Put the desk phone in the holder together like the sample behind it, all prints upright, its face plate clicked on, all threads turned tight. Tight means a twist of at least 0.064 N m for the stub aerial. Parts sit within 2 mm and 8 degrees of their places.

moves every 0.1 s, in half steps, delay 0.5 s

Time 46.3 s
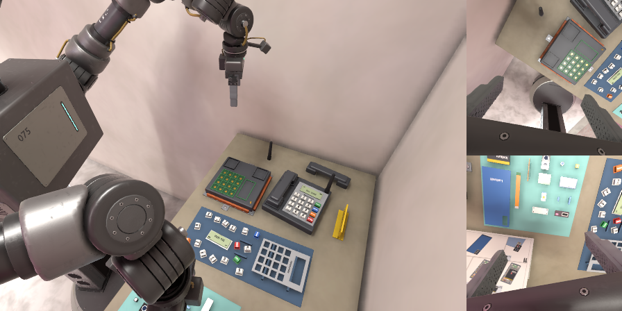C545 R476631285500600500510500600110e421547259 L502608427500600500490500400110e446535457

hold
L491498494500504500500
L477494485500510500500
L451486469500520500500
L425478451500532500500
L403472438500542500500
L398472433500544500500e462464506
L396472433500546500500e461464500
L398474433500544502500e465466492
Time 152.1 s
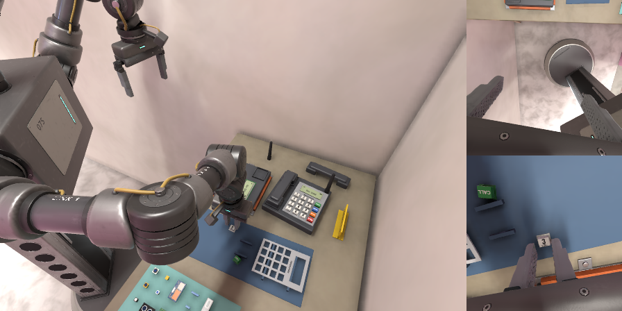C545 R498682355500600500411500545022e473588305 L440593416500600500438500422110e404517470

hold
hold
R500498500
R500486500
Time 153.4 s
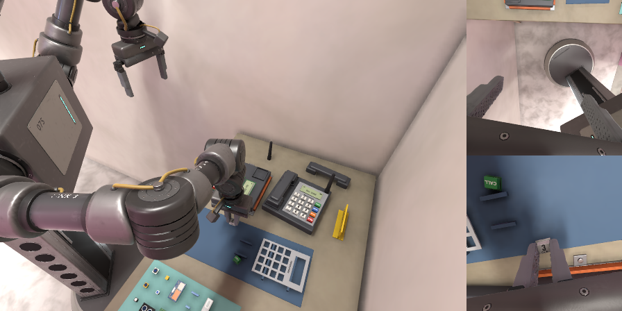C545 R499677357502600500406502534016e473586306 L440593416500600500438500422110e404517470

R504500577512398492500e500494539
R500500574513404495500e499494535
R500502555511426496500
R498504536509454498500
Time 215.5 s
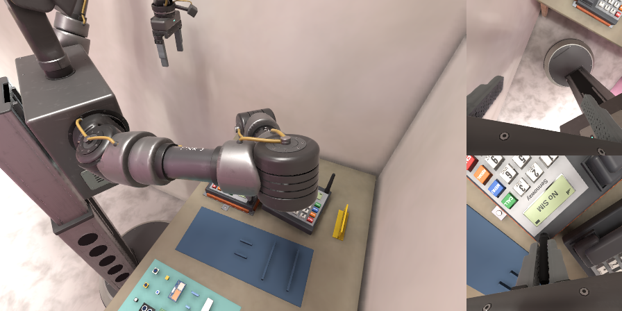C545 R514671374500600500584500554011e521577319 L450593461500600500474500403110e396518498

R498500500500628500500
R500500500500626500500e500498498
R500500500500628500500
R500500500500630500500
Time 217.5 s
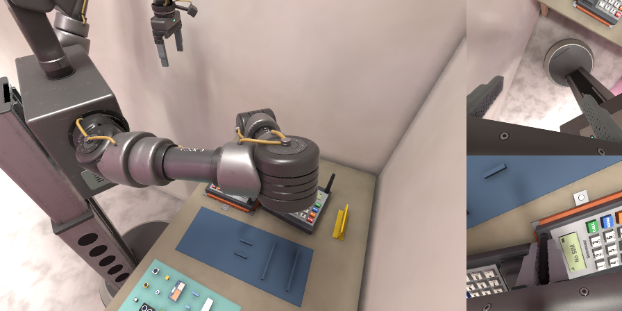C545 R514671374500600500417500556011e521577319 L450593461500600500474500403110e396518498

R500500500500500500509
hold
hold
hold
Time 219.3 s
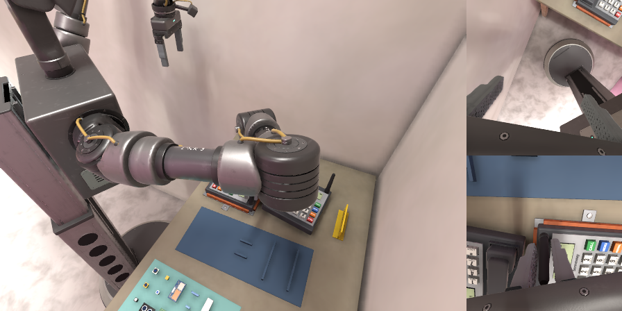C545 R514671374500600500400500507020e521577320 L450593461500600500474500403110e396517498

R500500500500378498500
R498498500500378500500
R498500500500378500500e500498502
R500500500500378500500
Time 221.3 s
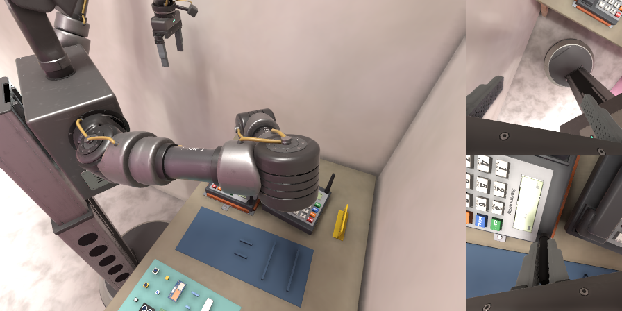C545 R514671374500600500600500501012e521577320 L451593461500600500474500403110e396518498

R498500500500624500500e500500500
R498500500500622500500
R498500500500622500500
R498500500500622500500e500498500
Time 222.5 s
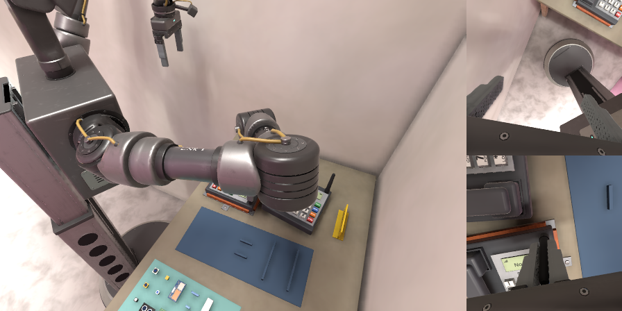C545 R514672374500600500449500414011e521577320 L450593461500600500474500403110e396518498

R500500502500624500500e500496500
R500500502500624500500
R500500500500610500500
R500500500500590500500
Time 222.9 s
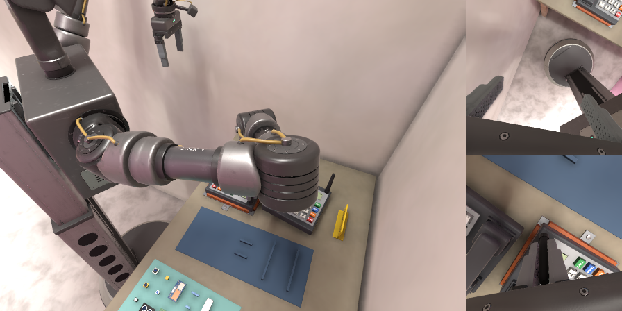C545 R514672374500600500402500479012e521577319 L450593461500600500474500403110e396518498

R498500500500558500500
R498500500500530500500
hold
hold
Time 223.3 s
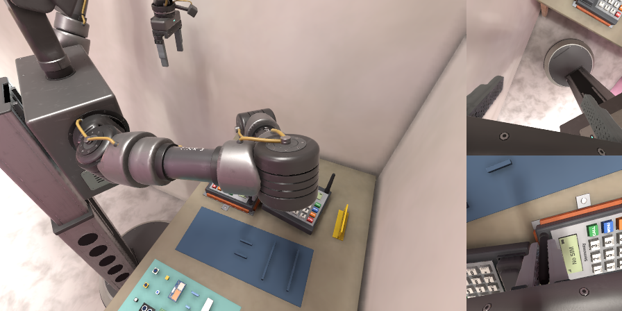C545 R514671374500600500418500557012e521577320 L450593461500600500474500403110e396518498

hold
R500500500500500500511
hold
hold
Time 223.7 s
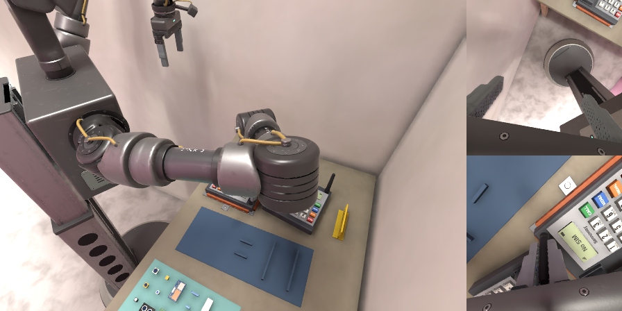C545 R514671374500600500443500582011e521577319 L450593461500600500474500403110e396518498

hold
R500492500500500500538
R500482500
R500462500
R498442500e488462491
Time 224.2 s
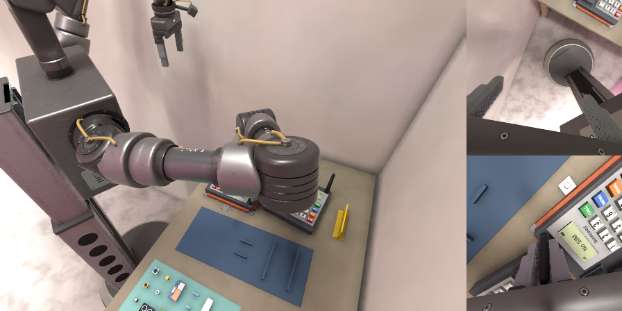C545 R514672374500600500443500582022e521578319 L450593461500600500474500403110e396518498

R500424500e482452488
R500418500e480450488
R507422487500496500500e475460474
R516428463500488500500e465462456
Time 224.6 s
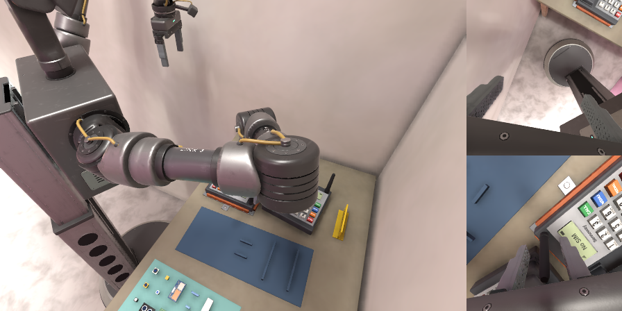C545 R514670374500600500443500582051e521577319 L451593461500600500474500403110e396518498

R532448429500480502500e456482427
R546470401500474500500
R545490403500474500500
R534500428498480500500e473522445
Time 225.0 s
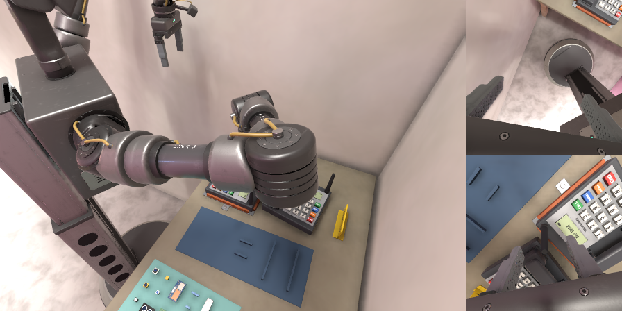C545 R514657374500600500443500582060e518569316 L450593461500600500474500403110e396518498

R521502460e483502474
R509500486498496500500
hold
hold
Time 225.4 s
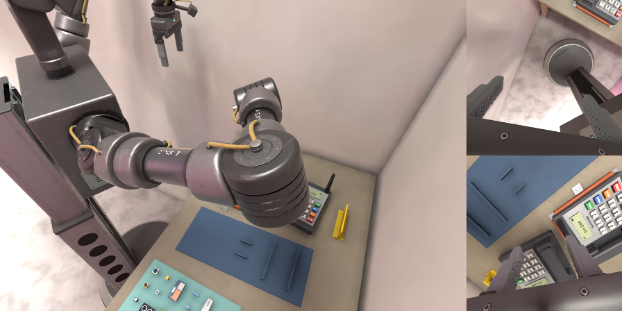C545 R519646362500600501434499575060e510566303 L450593462500600500474500403110e396518498

hold
hold
hold
hold
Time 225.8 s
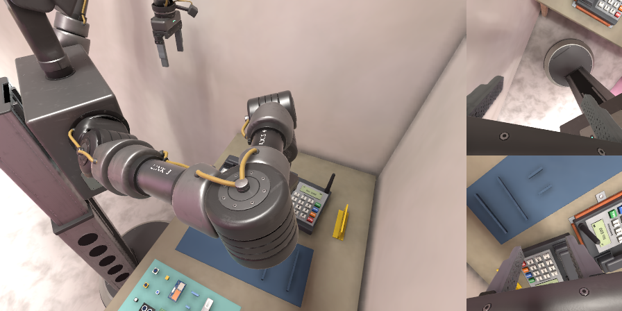C545 R524646352500600501427499568060e506569295 L451593461500600500474500403110e396518498

hold
hold
hold
hold
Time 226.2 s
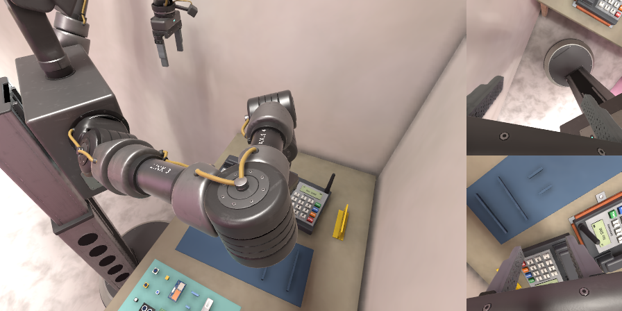C545 R524646352500600500427499568060e506569295 L450593461500600500474500403110e396518498

hold
hold
hold
hold
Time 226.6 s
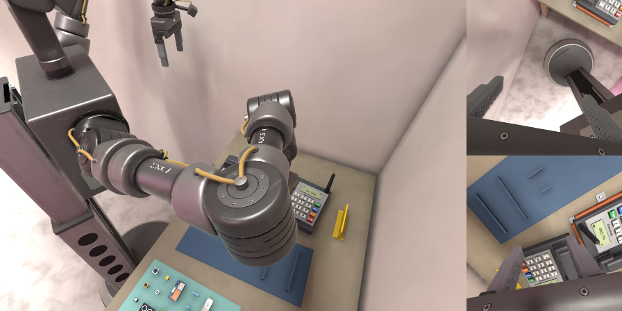C545 R524646352500600500427500568060e506568295 L450593461500600500474500403110e396518498

hold
hold
hold
hold
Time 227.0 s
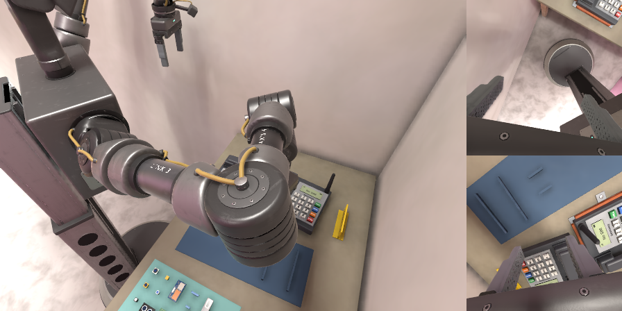C545 R524646352500600500427500568060e506568295 L450593461500600500474500403110e396518498

hold
hold
hold
hold
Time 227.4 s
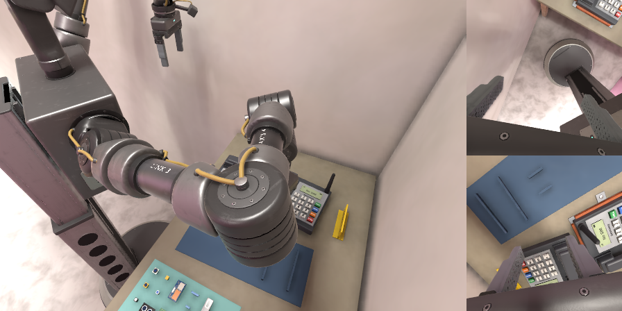C545 R524646352500600500427500568060e506568295 L450593461500600500474500403110e396518498

done
